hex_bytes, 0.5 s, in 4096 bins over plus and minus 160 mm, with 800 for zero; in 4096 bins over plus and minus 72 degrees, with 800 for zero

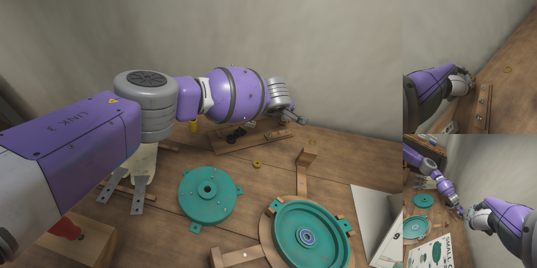R 423 35 176, 0 100 1, -58 -1 82, 0, tips 33 78 94, 28 106 124, 6 40 64, -10 38 58. L 253 461 448, 6 100 8, -63 10 -77, 0, tips 33 -78 94, 29 -110 121, 6 -40 64, -10 -38 59. Base. Head 17 49. Camera 488, 0 75 66, 100 0 0

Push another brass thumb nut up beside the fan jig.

800800800800800800FFF80080080080080080080080080080080080084B81188B7F2810839FFF800800800800800800800800800800800800800800800800800
